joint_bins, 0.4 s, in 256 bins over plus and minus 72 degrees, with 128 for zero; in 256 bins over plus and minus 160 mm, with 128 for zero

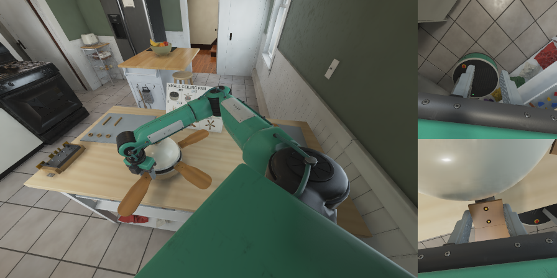R joints 82 33 -99 104 -100 80 135, 540 -112 107, -1 -1 -100, -89 -46 1, 51. L joints 95 121 -80 131 97 -102 -99, 246 556 298, 0 0 -100, 94 -35 0, 42. Torso joints 742. Base. Head -47 45. Camera 109 -58 675, 48 -52 -71, -73 -68 0

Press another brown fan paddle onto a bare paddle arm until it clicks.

127 127 127 127 127 127 128 95 128 128 128 128 128 128 128 97 128 128 128 128 128 128
